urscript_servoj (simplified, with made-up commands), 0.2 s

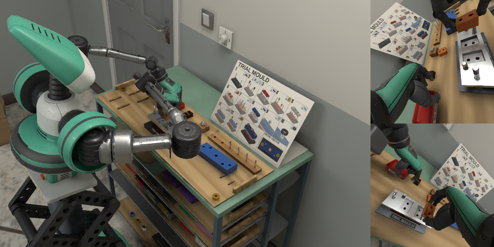R joints 95 35 -82 120 54 -94 84, 465 -33 142, 0 -1 -100, 100 -4 0, 36, tips 15 21 125, 23 71 125, 6 71 125, -10 42 56, -22 42 51. L joints 102 41 -105 86 109 -44 -24, 576 91 62, -1 0 -100, -50 87 0, 25, tips 15 -19 124, 15 -74 125, 6 -44 74, -10 -40 66, -21 -39 60. Torso joints 239. Base. Camera -306 -1141 1121, 49 63 -61, 79 -61 0
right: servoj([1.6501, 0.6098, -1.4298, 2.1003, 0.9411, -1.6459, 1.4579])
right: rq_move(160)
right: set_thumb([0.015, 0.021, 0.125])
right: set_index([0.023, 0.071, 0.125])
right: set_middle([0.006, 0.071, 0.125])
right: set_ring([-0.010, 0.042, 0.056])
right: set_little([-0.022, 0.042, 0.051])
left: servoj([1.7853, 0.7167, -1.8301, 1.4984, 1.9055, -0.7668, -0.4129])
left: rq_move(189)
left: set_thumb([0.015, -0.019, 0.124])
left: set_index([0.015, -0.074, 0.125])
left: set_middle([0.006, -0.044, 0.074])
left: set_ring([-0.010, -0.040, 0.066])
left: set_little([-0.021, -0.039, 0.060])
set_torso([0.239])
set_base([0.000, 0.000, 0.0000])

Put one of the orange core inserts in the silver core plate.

right: servoj([1.6082, 0.6072, -1.4722, 2.0990, 0.8771, -1.5871, 1.4591])
right: rq_move(199)
right: set_thumb([0.016, 0.032, 0.123])
right: set_index([0.023, 0.065, 0.124])
right: set_middle([0.006, 0.066, 0.123])
right: set_little([-0.021, 0.042, 0.051])
left: servoj([1.7873, 0.7176, -1.8319, 1.5022, 1.9022, -0.7658, -0.4080])
left: rq_move(190)
left: set_middle([0.006, -0.044, 0.075])
left: set_ring([-0.010, -0.041, 0.066])
